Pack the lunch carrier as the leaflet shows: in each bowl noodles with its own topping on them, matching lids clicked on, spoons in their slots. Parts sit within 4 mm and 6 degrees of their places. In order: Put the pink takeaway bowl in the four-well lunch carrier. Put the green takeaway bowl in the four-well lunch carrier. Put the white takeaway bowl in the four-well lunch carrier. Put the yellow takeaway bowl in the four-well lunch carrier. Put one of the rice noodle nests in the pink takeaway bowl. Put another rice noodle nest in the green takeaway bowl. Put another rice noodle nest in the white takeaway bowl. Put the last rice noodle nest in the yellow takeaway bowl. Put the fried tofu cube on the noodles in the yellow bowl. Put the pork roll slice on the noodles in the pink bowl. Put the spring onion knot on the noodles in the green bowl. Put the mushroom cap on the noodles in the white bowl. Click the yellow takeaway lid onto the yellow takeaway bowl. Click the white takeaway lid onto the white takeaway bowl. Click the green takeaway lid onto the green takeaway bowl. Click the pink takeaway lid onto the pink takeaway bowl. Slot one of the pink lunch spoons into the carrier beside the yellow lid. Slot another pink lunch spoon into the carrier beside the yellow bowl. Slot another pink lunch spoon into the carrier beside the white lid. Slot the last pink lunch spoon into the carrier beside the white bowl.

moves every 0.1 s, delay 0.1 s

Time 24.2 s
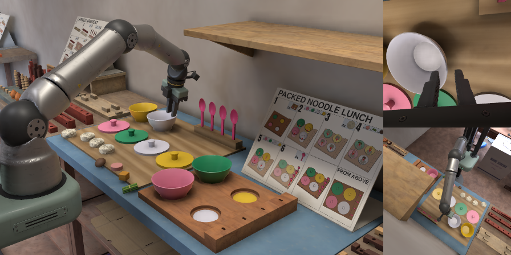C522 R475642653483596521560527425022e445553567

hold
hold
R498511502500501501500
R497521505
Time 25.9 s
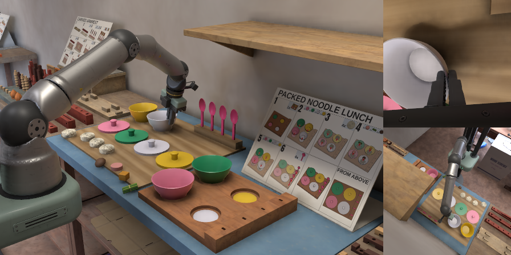C522 R473649655483596521560527424004e445558569

R496475479
R494478465
R492484455
R492490449
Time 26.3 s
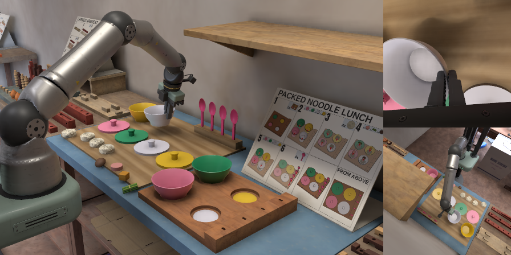C522 R471641641483596521560527424004e444540559

R494493447
R496494447
R501495448
R508495448
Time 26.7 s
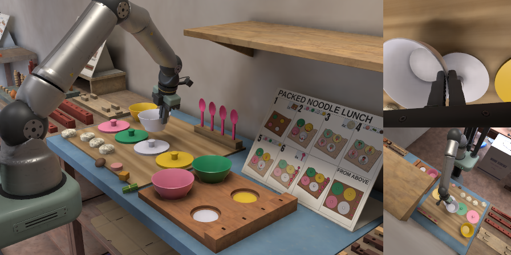C522 R469639618483596521560527424004e444526544

R515493450
R520491452
R523491453
R523492453
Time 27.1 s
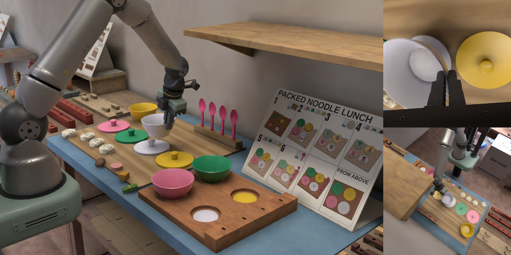C522 R477635596483596521560527424004e445519531

R522493452
R521493451
R521494451500500500500
R520495451
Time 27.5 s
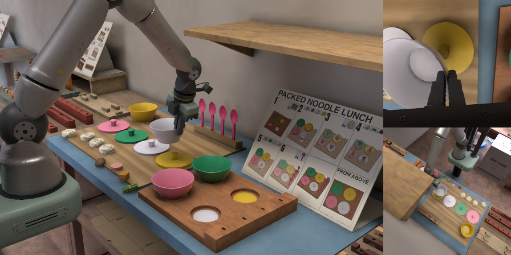C522 R487632575483596521560527425004e446515519

R520496451
R519496451
R519497451
R519497451
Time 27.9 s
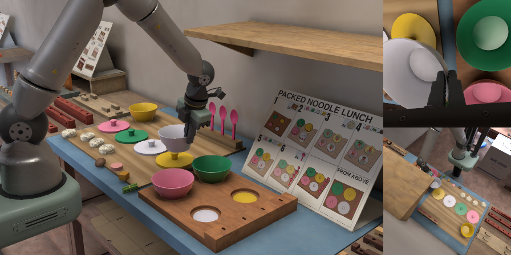C522 R495631553483596521560527425004e447513508

R518498450
R518498450
R518499450
R517500450
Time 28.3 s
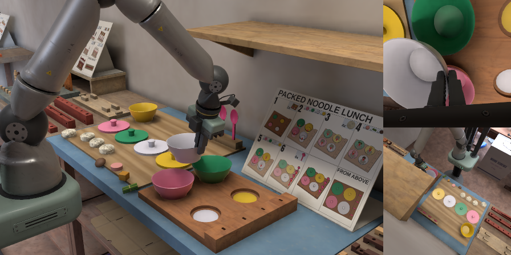C522 R503630530483596521560527425004e448513499

R516501449
R516503450
R515509451
R513515452
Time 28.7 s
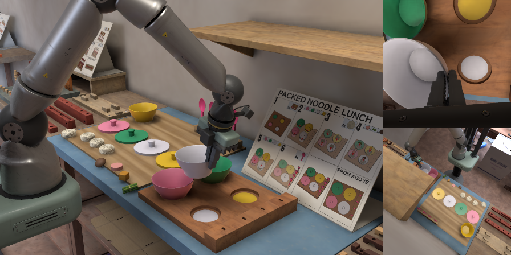C522 R510632508483596521560527424004e452516491

R509524457
R506530464
R504528476
R502521485
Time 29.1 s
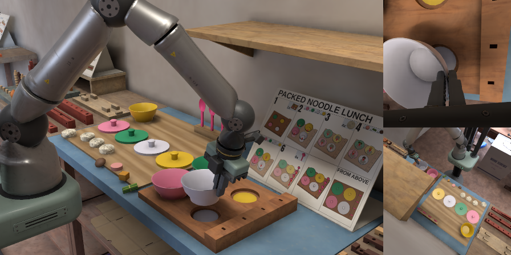C522 R513643492482596521559528425004e460523483

R501511493
R500503498
hold
hold
hold
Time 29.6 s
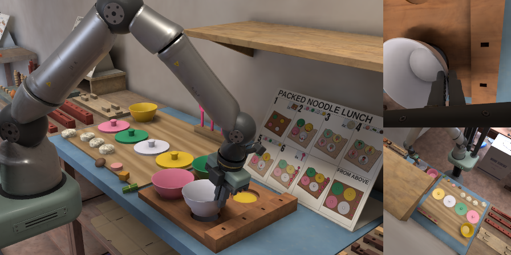C522 R513646490483596521560527424004e461524482

R500511500502499501500
R500520499503499502500
R500516499
R500505500501501500514
